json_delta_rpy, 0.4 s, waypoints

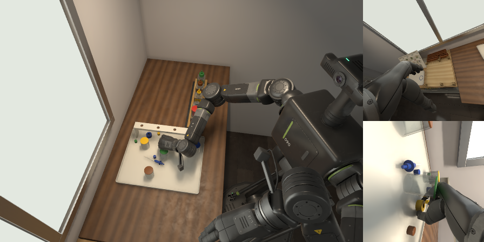R 495 -377 21, -17 -62 -76, 93 -35 8, 16, tips 15 25 124, 15 67 125, 6 43 73, -10 40 66, -21 39 59. L 480 235 560, 0 0 -100, -100 0 0, 96, tips 15 12 123, 21 -106 124, 4 -106 125, -13 -107 122, -28 -104 102. Base. Camera 618 339 1154, -17 -59 -79, -96 28 0

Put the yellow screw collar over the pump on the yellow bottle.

{"right": {"position": {"x": 1.4, "y": 1.8, "z": 0.9}, "rotation": {"roll": -0.2, "pitch": 0.1, "yaw": 0.1}, "grip": 0.01, "thumb": {"thumb_x": 1.9, "thumb_y": 18.3, "thumb_z": -5.0}, "index": {"index_x": 2.1, "index_y": -15.9, "index_z": -4.4}, "middle": {"middle_x": 0.1, "middle_y": 0.1, "middle_z": -5.2}, "ring": {"ring_x": 0.0, "ring_y": 0.0, "ring_z": -4.3}, "little": {"little_x": 1.1, "little_y": 1.0, "little_z": -4.8}}, "left": {"position": {"x": 0.0, "y": -0.1, "z": 0.0}}, "base": {"forward": -0.2, "left": 0.0, "turn_left": 0.0}}
